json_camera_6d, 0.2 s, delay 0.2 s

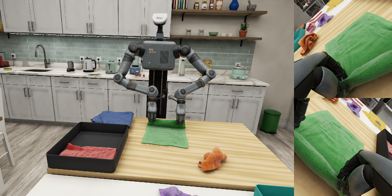R 49 165 1413, -3 91 42, -8 42 -91, 1, tips 17 39 122, 24 56 124, 6 58 124, -13 53 121. L 235 178 1381, -1 91 40, 8 -40 91, 5, tips 17 -38 123, 25 -59 125, 6 -59 124, -13 -55 121. Base. Camera 1388, 3 -96 -28
{"right": {"position": [0.049, 0.165, 1.413], "rotation": [0.997, 0.057, -0.060, -0.078, 0.418, -0.905], "gripper": 0.001, "thumb": [0.017, 0.039, 0.122], "index": [0.024, 0.056, 0.124], "middle": [0.006, 0.058, 0.124], "ring": [-0.013, 0.053, 0.121]}, "left": {"position": [0.235, 0.178, 1.381], "rotation": [-0.997, -0.040, 0.070, 0.080, -0.403, 0.912], "gripper": 0.005, "thumb": [0.017, -0.038, 0.123], "index": [0.025, -0.059, 0.125], "middle": [0.006, -0.059, 0.124], "ring": [-0.013, -0.055, 0.121]}, "base": [0.000, 0.000, 0.000]}

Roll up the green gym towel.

{"right": {"position": [0.047, 0.166, 1.394], "rotation": [0.997, 0.058, -0.058, -0.081, 0.545, -0.834], "gripper": 0.000, "thumb": [0.019, 0.053, 0.117], "index": [0.023, 0.047, 0.121], "middle": [0.006, 0.053, 0.122], "ring": [-0.013, 0.052, 0.121]}, "left": {"position": [0.235, 0.179, 1.364], "rotation": [-0.997, -0.036, 0.068, 0.076, -0.530, 0.845], "gripper": 0.000, "thumb": [0.019, -0.052, 0.117], "index": [0.024, -0.048, 0.121], "middle": [0.006, -0.056, 0.123], "ring": [-0.013, -0.055, 0.121]}, "base": [0.000, 0.000, 0.000]}
